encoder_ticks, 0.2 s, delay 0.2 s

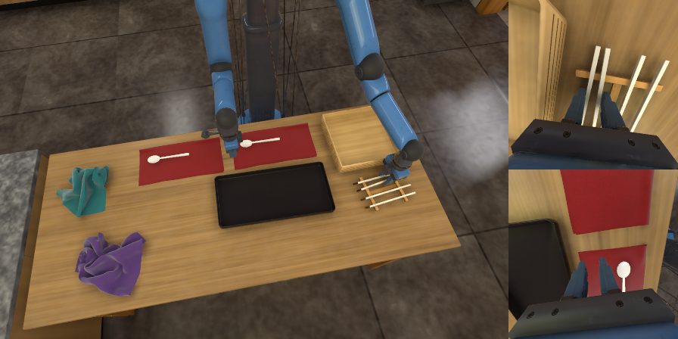R joints 3 -1 111 0 -110 -94, 422 -232 92, 0 0 -100, -100 -3 0, 24. L joints 16 42 34 0 -76 -99, 628 371 23, 0 0 -100, 99 11 0, 31. Torso joints 759. Base. Camera 1021 -232 1121, -44 6 -90, 18 98 -2
2079,2038,3314,2049,793,975,24,2228,2527,2436,2048,1178,917,31,759,0,0,2048

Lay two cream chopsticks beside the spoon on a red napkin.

2079,2038,3314,2049,793,975,24,2228,2528,2434,2048,1179,918,26,759,0,0,2048
